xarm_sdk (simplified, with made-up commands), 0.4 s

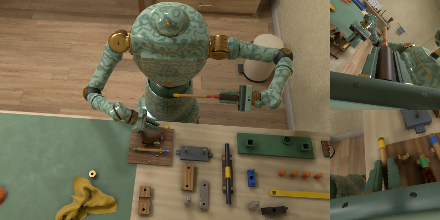R 491 -38 62, 1 81 -59, 100 -1 0, 11. L 421 246 259, 2 -100 -1, -83 -2 55, 25. Base. Camera 1042 39 1295, -46 -3 -89, -7 100 0
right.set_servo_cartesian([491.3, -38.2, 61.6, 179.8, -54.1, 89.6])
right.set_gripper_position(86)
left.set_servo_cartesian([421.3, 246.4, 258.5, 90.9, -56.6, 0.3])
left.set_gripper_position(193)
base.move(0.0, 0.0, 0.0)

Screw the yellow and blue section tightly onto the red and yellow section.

right.set_servo_cartesian([459.3, -49.6, 150.8, 179.1, -54.0, 91.5])
right.set_gripper_position(0)
left.set_servo_cartesian([421.0, 246.4, 258.6, 90.7, -56.6, 0.5])
left.set_gripper_position(0)
